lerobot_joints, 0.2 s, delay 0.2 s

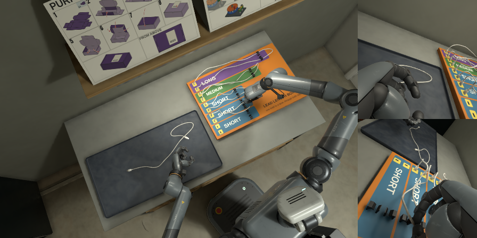R joints 90 94 -111 105 140 -42 -65, 500 -350 79, -5 0 -100, 45 89 -2, 0, tips 17 37 108, 24 51 110, 6 45 64, -14 43 56. L joints 23 74 -56 127 43 -16 95, 486 78 83, -12 -84 -53, -98 2 19, 10, tips 17 -28 107, 26 -64 109, 6 -44 75, -13 -40 67. Torso joints 649. Base. Camera 286 218 1508, 25 -14 -96, -63 -77 -5
{"right_j1.pos": 89.6, "right_j2.pos": 94.3, "right_j3.pos": -111.0, "right_j4.pos": 104.7, "right_j5.pos": 139.7, "right_j6.pos": -41.7, "right_j7.pos": -65.3, "right_grip.pos": 0, "right_thumb_x.pos": 17.5, "right_thumb_y.pos": 36.9, "right_thumb_z.pos": 108.4, "right_index_x.pos": 24.3, "right_index_y.pos": 51.0, "right_index_z.pos": 109.8, "right_middle_x.pos": 5.6, "right_middle_y.pos": 45.0, "right_middle_z.pos": 63.6, "right_ring_x.pos": -13.6, "right_ring_y.pos": 42.8, "right_ring_z.pos": 56.2, "left_j1.pos": 22.9, "left_j2.pos": 74.2, "left_j3.pos": -56.1, "left_j4.pos": 127.5, "left_j5.pos": 43.1, "left_j6.pos": -16.3, "left_j7.pos": 95.4, "left_grip.pos": 10, "left_thumb_x.pos": 17.3, "left_thumb_y.pos": -28.2, "left_thumb_z.pos": 107.4, "left_index_x.pos": 25.6, "left_index_y.pos": -64.5, "left_index_z.pos": 108.6, "left_middle_x.pos": 5.6, "left_middle_y.pos": -44.0, "left_middle_z.pos": 74.9, "left_ring_x.pos": -13.1, "left_ring_y.pos": -40.3, "left_ring_z.pos": 66.6, "t1.pos": 649.2, "forward.pos": 0.0, "left.pos": 0.0, "turn_left.pos": 0.0}

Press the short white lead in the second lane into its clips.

{"right_j1.pos": 87.4, "right_j2.pos": 93.0, "right_j3.pos": -108.9, "right_j4.pos": 101.1, "right_j5.pos": 142.5, "right_j6.pos": -43.1, "right_j7.pos": -72.7, "right_grip.pos": 0, "right_thumb_x.pos": 18.4, "right_thumb_y.pos": 46.0, "right_thumb_z.pos": 104.1, "right_index_x.pos": 23.3, "right_index_y.pos": 42.5, "right_index_z.pos": 104.4, "right_middle_x.pos": 5.6, "right_middle_y.pos": 45.1, "right_middle_z.pos": 63.6, "right_ring_x.pos": -13.4, "right_ring_y.pos": 42.2, "right_ring_z.pos": 56.8, "left_j1.pos": 23.0, "left_j2.pos": 74.2, "left_j3.pos": -56.2, "left_j4.pos": 127.4, "left_j5.pos": 43.2, "left_j6.pos": -16.2, "left_j7.pos": 95.3, "left_grip.pos": 11, "left_thumb_x.pos": 17.2, "left_thumb_y.pos": -28.1, "left_thumb_z.pos": 107.4, "left_index_x.pos": 25.9, "left_index_y.pos": -64.8, "left_index_z.pos": 108.6, "left_middle_x.pos": 5.6, "left_middle_y.pos": -44.1, "left_middle_z.pos": 74.3, "left_ring_x.pos": -13.3, "left_ring_y.pos": -40.3, "left_ring_z.pos": 66.3, "t1.pos": 649.2, "forward.pos": 0.0, "left.pos": 0.0, "turn_left.pos": 0.0}
